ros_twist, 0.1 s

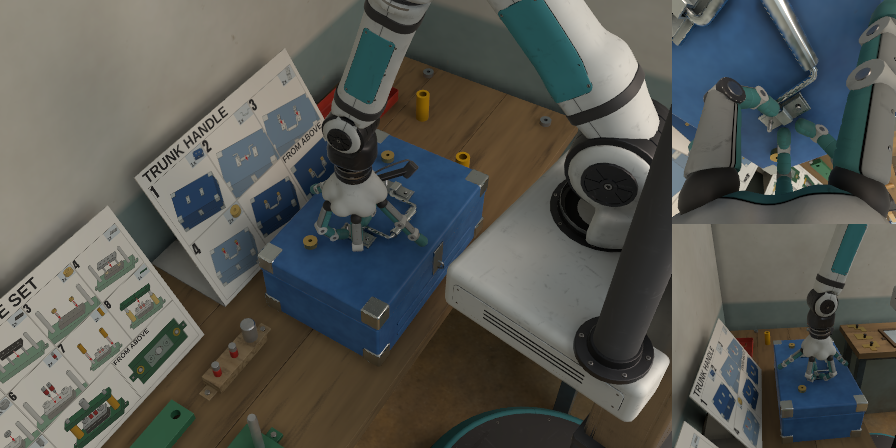R 432 100 161, 0 0 -100, -15 99 0, 28, tips 0 -22 132, 109 -36 132, 13 17 132, -13 17 133, -113 -37 129. Base. Camera -197 744 1213, 48 -45 -75, -73 -68 -5

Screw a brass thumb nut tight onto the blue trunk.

twist: {linear: {x: 0.003, y: 0.000, z: 0.065}, angular: {x: 0.00, y: 0.00, z: 0.00}}
gripper: {position: 0.028}
thumb: {thumb_x: 0.000, thumb_y: 0.000, thumb_z: 0.000}
index: {index_x: 0.010, index_y: -0.001, index_z: -0.010}
middle: {middle_x: 0.000, middle_y: 0.000, middle_z: 0.000}
ring: {ring_x: 0.000, ring_y: 0.000, ring_z: 0.000}
little: {little_x: 0.000, little_y: 0.000, little_z: 0.000}
cmd_vel: {linear: {x: 0.000, y: 0.000}, angular: {z: 0.00}}
